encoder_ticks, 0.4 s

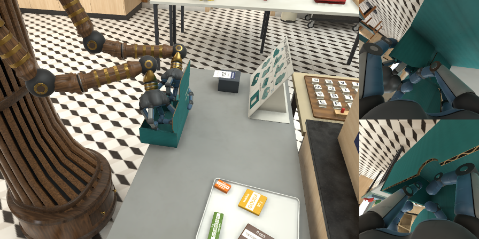R joints -23 17 -9 80 -29 -96 24, 663 -71 48, 27 -45 -85, 96 14 23, 16, tips 0 -1 179, 34 0 132, 0 35 132, -34 0 132. L joints -4 17 20 72 47 -98 -104, 664 117 63, 4 -81 -59, 5 59 -81, 0, tips 0 -17 143, 87 3 181, 0 -35 132, -90 9 180. Torso joints 503. Base. Camera 967 -992 841, -18 78 -60, 97 22 0
1782,2241,1943,2955,1719,954,2326,16,0,-1,179,34,0,132,0,35,132,-34,0,132,1998,2245,2280,2866,2585,927,870,0,0,-17,143,87,3,181,0,-35,132,-90,9,180,503,0,0,2048

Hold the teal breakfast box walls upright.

1807,2207,2015,3061,1859,971,2411,17,0,-4,180,34,0,132,0,35,132,-34,0,132,2000,2248,2282,2852,2589,930,860,6,0,-9,152,82,4,182,0,-34,133,-83,10,180,503,0,0,2048
